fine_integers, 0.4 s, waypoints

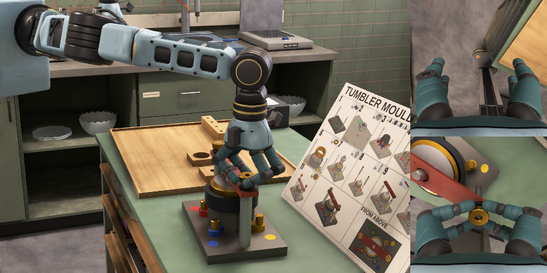R 150 -766 143, 0 0 -100, 10 -99 0, 9, tips 19 -13 109, 19 13 110, -19 13 110, -19 -13 110. L 453 114 247, 0 0 -100, 0 -100 0, 112, tips 19 66 131, 19 -66 131, -19 -66 131, -19 66 131. Base. Camera -579 -1435 576, 64 69 -32, 73 -68 1
15026,-76554,14272,-31328,-1634,31,921,1867,-1260,10937,1857,1280,10953,-1857,1335,10966,-1857,-1320,10956,45306,11385,24716,-31401,-11,33,11170,1857,6611,13104,1857,-6609,13103,-1857,-6609,13104,-1857,6615,13101,0,0,0

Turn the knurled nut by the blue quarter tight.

15019,-76624,14261,-30066,8927,27,0,1867,-706,10457,1857,415,10259,-1857,399,10285,-1857,-425,10287,45308,11373,24715,-31403,-10,34,11170,1857,6611,13104,1857,-6609,13103,-1857,-6608,13104,-1857,6615,13101,5,12,4
